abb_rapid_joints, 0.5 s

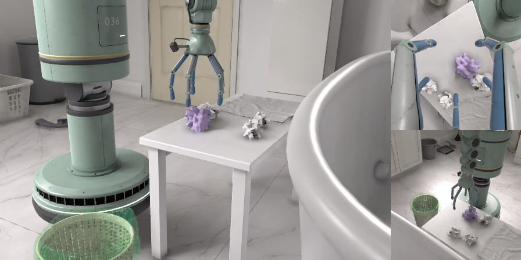R joints -15 24 0 27 34 0 -118, 392 93 567, 0 -1 -100, -15 99 -1, 151, tips 0 -82 191, 78 -25 192, 48 66 191, -48 66 191, -78 -25 192. Torso joints 65. Camera 985 -906 856, -49 81 -32, 85 52 1
MoveAbsJ [-14.8,23.7,0.0,27.4,34.1,-0.2,-118.0], vmax, fine, tool0;
g_MoveTo 151.3;
Set_thumb [0.0,-82.1,191.3];
Set_index [77.6,-25.2,192.0];
Set_middle [48.0,66.0,191.4];
Set_ring [-48.1,66.2,191.4];
Set_little [-77.5,-25.2,191.6];
Set_torso [64.8];

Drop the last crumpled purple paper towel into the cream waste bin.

MoveAbsJ [-21.6,23.7,0.9,27.5,32.1,-0.3,-117.9], vmax, fine, tool0;
Set_thumb [0.0,-81.6,191.3];
Set_index [77.9,-25.4,191.9];
Set_middle [47.5,65.2,191.4];
Set_ring [-48.5,66.3,191.3];
Set_little [-77.8,-25.3,191.5];
